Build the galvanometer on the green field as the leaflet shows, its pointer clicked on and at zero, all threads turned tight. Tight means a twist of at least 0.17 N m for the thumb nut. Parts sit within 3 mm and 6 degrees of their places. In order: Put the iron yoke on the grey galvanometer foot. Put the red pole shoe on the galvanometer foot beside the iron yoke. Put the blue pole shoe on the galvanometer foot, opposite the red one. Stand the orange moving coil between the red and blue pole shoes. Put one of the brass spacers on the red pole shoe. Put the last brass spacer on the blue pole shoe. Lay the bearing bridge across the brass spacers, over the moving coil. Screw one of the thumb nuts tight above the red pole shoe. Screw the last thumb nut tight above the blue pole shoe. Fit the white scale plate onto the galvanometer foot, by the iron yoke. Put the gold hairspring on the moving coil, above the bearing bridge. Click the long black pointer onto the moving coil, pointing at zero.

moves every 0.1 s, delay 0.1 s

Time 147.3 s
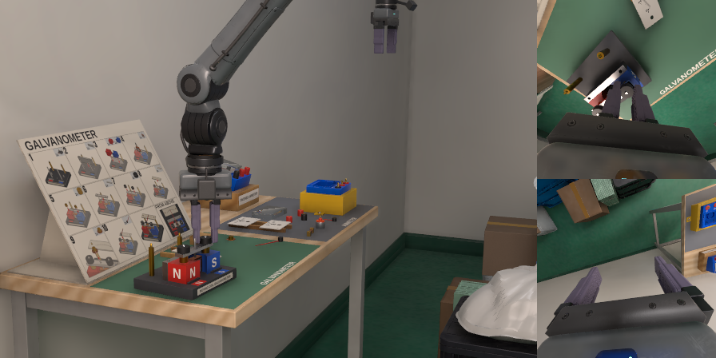C510 R591505852500600500450500413094e655408828 L472589603500600500599500517023e515461586

hold
hold
L501500500500496500500
L501500500500476500500
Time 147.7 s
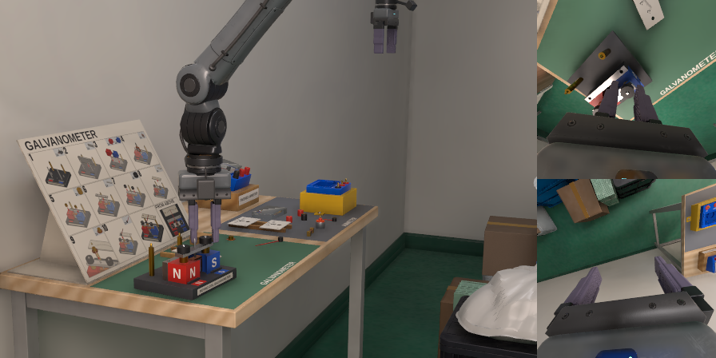C510 R591505852500600500450500413094e655408828 L472589604500600500598500518030e515461586

L500500500500455500500
L500500500500446500500
L501500500500444500500
L501500499500444500500
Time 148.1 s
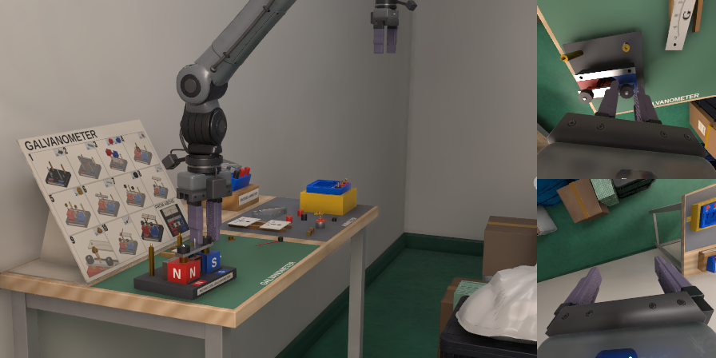C510 R591505852500600500450500413094e655408828 L472589604500600500574500567030e517463586

L500500500500444500500
L500500500500444500500
L500501501500444500500
L500501500500443500500
